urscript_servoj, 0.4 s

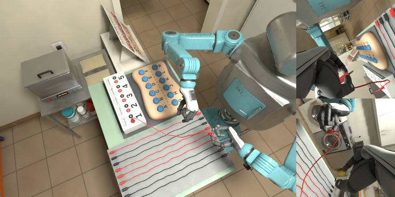R joints 93 43 -61 115 80 -65 -15, 502 -76 1159, 49 6 -87, 15 98 16, 14, tips 15 26 124, 15 67 125, 6 43 74. L joints 41 32 -20 126 93 -69 -101, 433 48 1103, 66 -66 -36, 71 71 -1, 1, tips 18 -34 107, 19 -56 108, 6 -45 63. Torso joints 304. Base. Camera 757 87 1896, -22 -39 -89, -83 56 -3
servoj([1.6226, 0.7458, -1.0633, 2.0147, 1.3971, -1.1293, -0.2566]) # right
rq_move(218) # right
set_thumb([0.015, 0.026, 0.124]) # right
set_index([0.015, 0.067, 0.125]) # right
set_middle([0.006, 0.043, 0.074]) # right
servoj([0.7152, 0.5552, -0.3525, 2.1910, 1.6299, -1.1997, -1.7598]) # left
rq_move(251) # left
set_thumb([0.018, -0.034, 0.107]) # left
set_index([0.019, -0.056, 0.108]) # left
set_middle([0.006, -0.045, 0.063]) # left
set_torso([0.304])
set_base([0.000, 0.000, 0.0000])

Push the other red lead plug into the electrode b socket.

servoj([1.8071, 0.4773, -1.0927, 2.0316, 1.3504, -1.3306, 0.1153]) # right
rq_move(217) # right
set_thumb([0.015, 0.027, 0.124]) # right
set_middle([0.006, 0.044, 0.074]) # right
rq_move(255) # left
set_thumb([0.018, -0.046, 0.101]) # left
set_index([0.022, -0.044, 0.099]) # left
set_base([0.000, 0.000, 0.0002])
